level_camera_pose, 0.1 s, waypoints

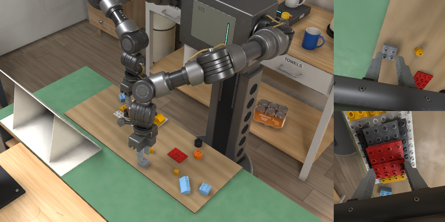R -103 1097 1290, 0 100 0, -64 0 -77, 57. L -54 1110 1012, 0 100 0, 58 0 82, 29. Base. Camera 1172, 2 66 75, 100 -3 0
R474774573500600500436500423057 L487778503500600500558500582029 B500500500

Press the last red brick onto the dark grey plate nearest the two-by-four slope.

R474775573500600500436500423047 L487778503500600500557500582029
